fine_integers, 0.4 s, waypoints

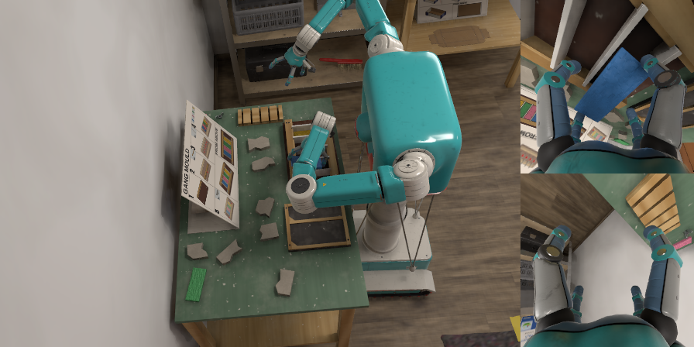R 398 -414 142, 43 -16 -89, 90 8 42, 123, tips 0 -68 124, 68 0 124, 0 68 123, -68 0 124. L 337 -3 67, 28 2 -96, -96 8 -28, 114, tips 0 64 123, 54 0 124, 0 -64 123, -54 0 124. Base. Camera 348 1031 1509, 9 -56 -82, -99 -1 -11
39848,-41402,14208,18629,19400,2581,12269,0,-6800,12362,6775,0,12351,0,6809,12343,-6788,0,12356,33670,-299,6660,-19704,21319,-2596,11404,0,6372,12321,5408,0,12447,0,-6373,12325,-5439,0,12434,0,0,0

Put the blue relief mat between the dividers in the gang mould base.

39844,-41405,14205,18628,19399,2583,12239,0,-6800,12365,6766,0,12369,0,6797,12304,-6721,0,12424,33692,-347,6043,-19700,21319,-2588,9961,0,5733,12424,5372,0,12451,100,-5389,12487,-5405,0,12437,10,-2,0
